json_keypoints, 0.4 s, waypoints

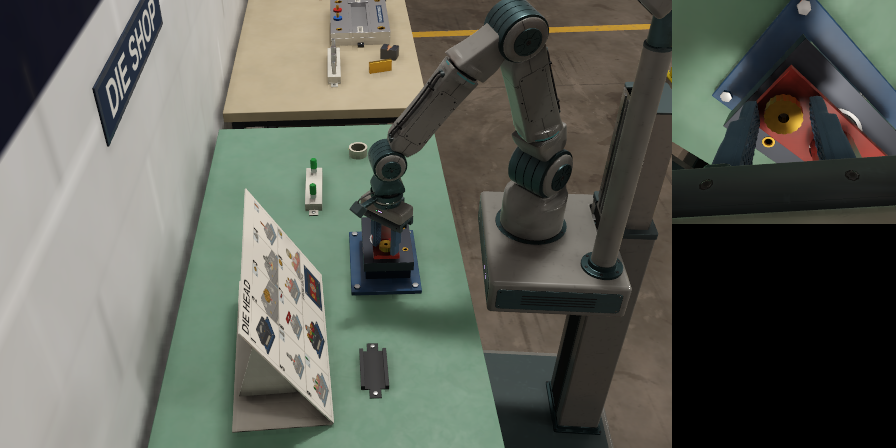R 400 151 109, 0 0 -100, 81 -59 0, 40. Base. Camera 365 1414 1155, 9 -78 -62, -100 -9 -3
{"arm": {"points": [399.5, 151.0, 229.3, 375.6, 168.7, 109.3, 424.0, 133.6, 109.3]}, "base": [0.0, 0.0, 0.000]}

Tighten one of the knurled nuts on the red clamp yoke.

{"arm": {"points": [399.4, 150.2, 229.9, 370.8, 142.2, 109.8, 428.3, 158.6, 109.9]}}
